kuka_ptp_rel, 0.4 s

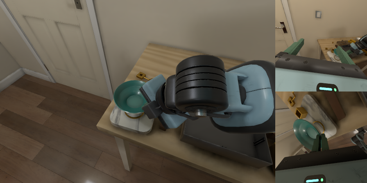R joints 102 22 -67 127 -120 94 138, 434 7 104, 34 35 -87, -61 -62 -49, 5. L joints 54 39 46 140 -90 88 -4, 401 353 336, 84 -54 -10, -55 -82 -13, 110. Torso joints 337. Base. Head 7 49. Camera 214 9 434, 65 8 -76, 12 -99 0

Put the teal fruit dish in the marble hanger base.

R: PTP_REL {A1 -3.28, A2 0.08, A3 -3.75, A4 -0.68, A5 -5.54, A6 -1.97, A7 -0.82}
R: GRIP(0.0)
